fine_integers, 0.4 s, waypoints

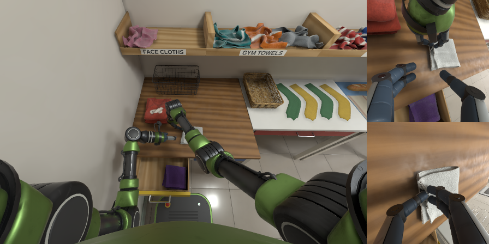R 578 -2 814, -6 -52 -85, -11 -84 53, 0, tips 0 -9 146, 12 6 148, -12 6 148. L 481 81 887, 43 -45 -78, -33 -88 33, 46, tips 0 32 145, 12 -31 147, -12 -31 146. Base. Head 0 57. Camera 103 1 1639, 54 0 -84, 0 -100 0
57800,-194,81359,25817,-1665,-422,0,0,-916,14589,1152,615,14754,-1151,636,14750,48080,8074,88694,26041,-3350,7084,4648,0,3241,14538,1152,-3117,14663,-1151,-3117,14626,0,0,0,-3,9989

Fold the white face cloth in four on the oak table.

57799,-232,81130,25823,-1674,-425,2412,0,-2926,14488,1151,2832,14656,-1152,2845,14643,48077,8059,88692,26042,-3351,7083,4623,0,3213,14534,1152,-3081,14656,-1152,-3164,14646,13,1,2,-3,9979
